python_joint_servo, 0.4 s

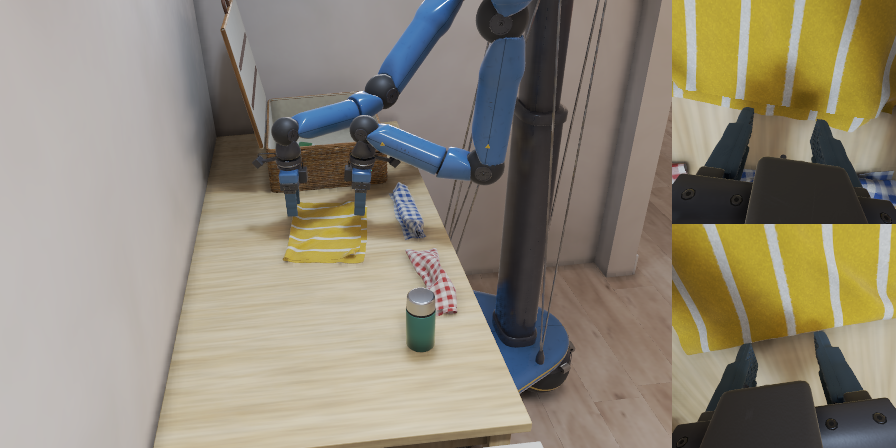R joints -29 40 51 0 -91 -143, 584 69 75, 0 0 -100, 13 99 0, 58. L joints -21 -4 115 -1 -106 12, 400 98 75, 9 -1 -100, -15 -99 0, 58. Torso joints 716. Base. Camera 549 1597 926, -4 -86 -52, -99 9 -6
right.servo_j([-0.514, 0.700, 0.895, -0.001, -1.594, -2.502])
right.gripper.move(0.058)
left.servo_j([-0.360, -0.062, 2.002, -0.019, -1.856, 0.208])
left.gripper.move(0.058)
torso.move(0.716)
base.move(0.000, 0.000, 0.000)

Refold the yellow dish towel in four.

right.servo_j([-0.514, 0.695, 0.908, -0.001, -1.600, -2.501])
left.servo_j([-0.364, -0.065, 2.008, -0.020, -1.856, 0.211])
base.move(0.001, 0.000, 0.000)
